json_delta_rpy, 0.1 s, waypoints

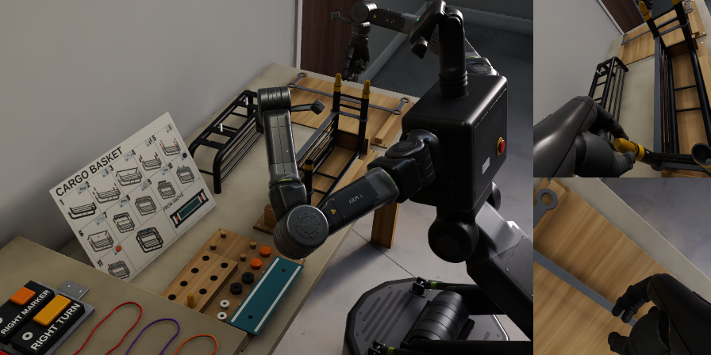R 576 -428 102, -9 77 -63, 7 -62 -78, 19, tips 15 30 124, 24 64 126, 6 64 125, -10 41 66, -21 39 59. L 411 258 253, 2 -3 -100, -59 80 -3, 4, tips 15 -34 124, 16 -60 125, 7 -45 63, -10 -43 56, -22 -41 51. Base. Camera -332 1403 1180, 45 -66 -60, -83 -56 0

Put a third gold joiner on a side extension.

{"right": {"position": {"x": 0.1, "y": -0.5, "z": -0.3}, "rotation": {"roll": 0.1, "pitch": 0.0, "yaw": 0.0}, "thumb": {"thumb_x": 0.2, "thumb_y": 1.4, "thumb_z": -0.9}, "index": {"index_x": -1.0, "index_y": 0.7, "index_z": -0.7}, "ring": {"ring_x": 0.0, "ring_y": 0.0, "ring_z": 0.1}, "little": {"little_x": -0.6, "little_y": 0.1, "little_z": -0.6}}, "left": {"position": {"x": -0.7, "y": -0.1, "z": 0.9}, "rotation": {"roll": 0.2, "pitch": 0.2, "yaw": 0.0}, "grip": 0.08, "thumb": {"thumb_x": 0.3, "thumb_y": 2.9, "thumb_z": 0.1}, "index": {"index_x": -0.1, "index_y": -2.7, "index_z": 0.3}, "middle": {"middle_x": 0.0, "middle_y": 0.5, "middle_z": 0.2}, "ring": {"ring_x": -0.2, "ring_y": -0.3, "ring_z": -0.4}, "little": {"little_x": 0.8, "little_y": 1.0, "little_z": 0.8}}, "base": {"forward": -0.1, "left": 0.1, "turn_left": 0.0}}
